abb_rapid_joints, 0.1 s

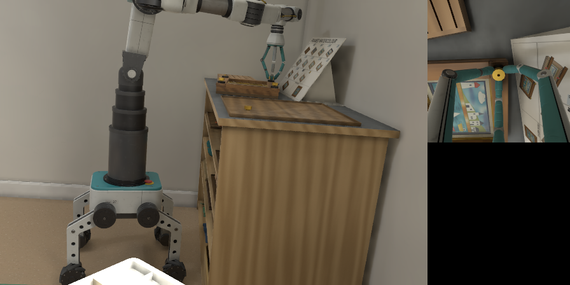R joints 92 -4 -78 43 -102 95 -85, 662 130 867, 0 0 -100, 65 -76 0, 19, tips 0 -16 199, 15 7 199, -13 8 199. Torso joints 269. Base. Camera -67 -1784 1016, 23 94 -23, 97 -22 8
MoveAbsJ [92.1,-3.6,-78.2,42.8,-101.8,95.0,-85.0], vmax, fine, tool0;
g_MoveTo 19.0;
Set_thumb [0.0,-16.4,198.9];
Set_index [15.0,7.1,199.1];
Set_middle [-12.6,7.5,199.3];
Set_torso [268.8];
Set_base [0.0,0.0,0.0];

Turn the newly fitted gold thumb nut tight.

MoveAbsJ [91.8,-3.3,-77.4,43.5,-102.7,95.5,-46.8], vmax, fine, tool0;
g_MoveTo 4.4;
Set_thumb [0.0,-5.8,195.4];
Set_index [-0.3,1.3,193.7];
Set_middle [2.3,-2.1,193.3];
Set_base [0.1,0.0,0.0];
